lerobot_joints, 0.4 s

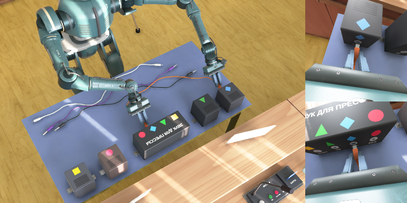R joints 79 11 -98 74 42 -64 -103, 630 -10 52, 65 1 -76, 2 -100 1, 14. L joints 91 61 -116 72 86 -27 -162, 625 469 53, 64 0 -77, 0 -100 -1, 14. Torso joints 366. Base. Camera 1434 -545 1639, -46 33 -82, 53 84 4
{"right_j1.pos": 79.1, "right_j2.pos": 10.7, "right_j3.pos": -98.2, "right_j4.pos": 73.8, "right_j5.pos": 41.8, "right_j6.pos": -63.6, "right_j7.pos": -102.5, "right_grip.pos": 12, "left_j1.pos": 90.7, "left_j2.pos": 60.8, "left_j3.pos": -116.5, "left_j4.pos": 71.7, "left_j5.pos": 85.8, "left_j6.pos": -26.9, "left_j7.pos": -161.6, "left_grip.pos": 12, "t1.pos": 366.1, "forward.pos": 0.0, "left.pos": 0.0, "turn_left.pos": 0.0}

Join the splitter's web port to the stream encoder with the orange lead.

{"right_j1.pos": 78.9, "right_j2.pos": 9.0, "right_j3.pos": -98.0, "right_j4.pos": 69.1, "right_j5.pos": 42.4, "right_j6.pos": -61.6, "right_j7.pos": -104.9, "right_grip.pos": 0, "left_j1.pos": 89.4, "left_j2.pos": 57.6, "left_j3.pos": -115.3, "left_j4.pos": 66.6, "left_j5.pos": 90.5, "left_j6.pos": -27.2, "left_j7.pos": -166.1, "left_grip.pos": 0, "t1.pos": 366.0, "forward.pos": -0.1, "left.pos": 0.0, "turn_left.pos": 0.0}
